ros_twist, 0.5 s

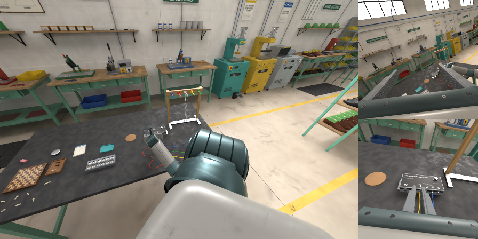R 545 -638 90, 49 -66 -57, -80 -60 1, 15. L 577 103 553, 23 -97 -7, -96 -21 -17, 128. Camera 87 -80 805, 29 -72 -63, -93 -38 0

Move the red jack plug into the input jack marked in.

right_twist: {linear: {x: 0.009, y: 0.001, z: -0.013}, angular: {x: 0.00, y: -0.01, z: 0.06}}
right_gripper: {position: 0.015}
left_twist: {linear: {x: 0.000, y: -0.001, z: 0.000}, angular: {x: 0.00, y: 0.00, z: 0.00}}
left_gripper: {position: 0.128}
